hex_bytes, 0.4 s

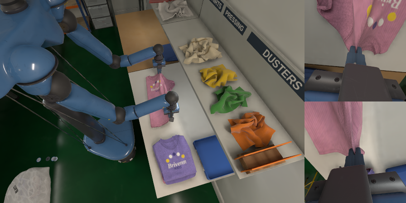R 95 903 427, 4 100 0, 99 -4 15, 4. L 31 911 831, 4 100 0, -99 4 -14, 4. Base. Camera 1002, -3 86 51, 100 3 0

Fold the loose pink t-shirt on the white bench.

7FE6CC66A6ED7FF7FEFFF8068F66A38F2807801FFF800800800
